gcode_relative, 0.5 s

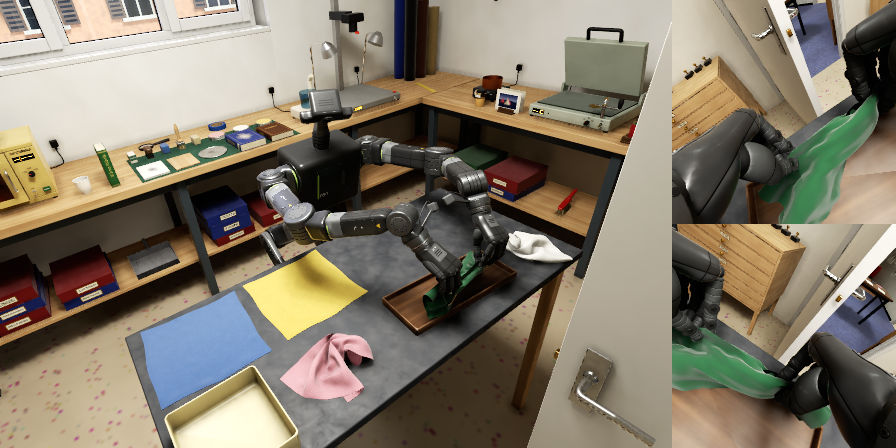R 754 -85 98, 5 20 -98, 99 13 7, 4, tips 8 29 125, 18 45 124, 5 52 126, -13 47 122, -27 49 109. L 753 54 97, 6 -20 -98, -99 14 -8, 0, tips 19 -35 125, 24 -51 126, 4 -45 125, -13 -47 122, -27 -49 110. Base. Camera 1252 -754 823, -70 46 -54, 59 80 -8

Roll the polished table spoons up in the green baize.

T1 G91 G1 X-13.2 Y0.1 Z27.9 A0.0 B0.0 C0.0 S0.0
T2 G91 G1 X-13.1 Y-0.4 Z28.0
